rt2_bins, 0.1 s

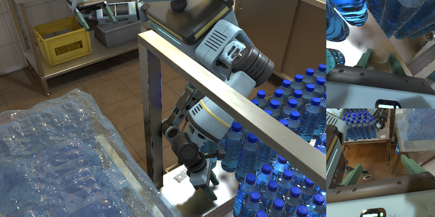R 438 -71 366, -5 81 -59, 99 13 9, 110. L 385 585 19, -33 37 -87, 73 69 1, 52. Camera 887 1053 949, -41 -64 -65, -83 55 -1

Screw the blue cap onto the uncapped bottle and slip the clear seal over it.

0 128 128 128 128 128 128 0 128 128 128 128 128 128 177
